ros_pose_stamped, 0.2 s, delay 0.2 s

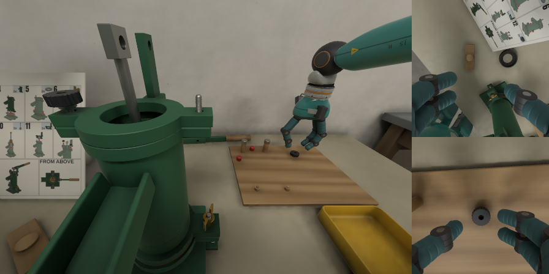R 590 -290 59, 1 1 -100, 0 -100 -1, 38, tips 0 -28 146, 12 27 146, -12 27 147. L 395 334 374, 0 0 -100, 82 -57 0, 52, tips 0 35 145, 12 -33 146, -12 -35 146. Base. Head 0 30. Camera 199 0 309, 87 0 -50, 0 -100 0
right_pose: {position: {x: 0.5901, y: -0.2902, z: 0.0589}, orientation: {x: -1.000, y: 0.001, z: -0.005, w: 0.004}}
right_gripper: {position: 0.0381}
right_thumb: {thumb_x: 0.0000, thumb_y: -0.0283, thumb_z: 0.1458}
right_index: {index_x: 0.0115, index_y: 0.0267, index_z: 0.1464}
right_middle: {middle_x: -0.0115, middle_y: 0.0270, middle_z: 0.1468}
left_pose: {position: {x: 0.3953, y: 0.3337, z: 0.3737}, orientation: {x: -0.886, y: -0.464, z: 0.000, w: 0.001}}
left_gripper: {position: 0.0522}
left_thumb: {thumb_x: 0.0000, thumb_y: 0.0352, thumb_z: 0.1452}
left_index: {index_x: 0.0115, index_y: -0.0335, index_z: 0.1465}
left_middle: {middle_x: -0.0115, middle_y: -0.0346, middle_z: 0.1461}
base: {forward: 0.0000, left: 0.0000, turn_left: 0.000}
head: {pan: -0.002, tilt: 0.525}

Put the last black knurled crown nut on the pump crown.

right_pose: {position: {x: 0.5879, y: -0.2891, z: 0.0430}, orientation: {x: -1.000, y: 0.001, z: -0.006, w: 0.003}}
right_gripper: {position: 0.0375}
right_thumb: {thumb_x: 0.0000, thumb_y: -0.0283, thumb_z: 0.1459}
right_index: {index_x: 0.0115, index_y: 0.0268, index_z: 0.1463}
right_middle: {middle_x: -0.0115, middle_y: 0.0269, middle_z: 0.1469}
left_pose: {position: {x: 0.3953, y: 0.3336, z: 0.3734}, orientation: {x: -0.886, y: -0.464, z: 0.000, w: 0.001}}
left_gripper: {position: 0.0520}
left_thumb: {thumb_x: 0.0000, thumb_y: 0.0350, thumb_z: 0.1452}
left_index: {index_x: 0.0115, index_y: -0.0341, index_z: 0.1463}
left_middle: {middle_x: -0.0115, middle_y: -0.0342, middle_z: 0.1461}
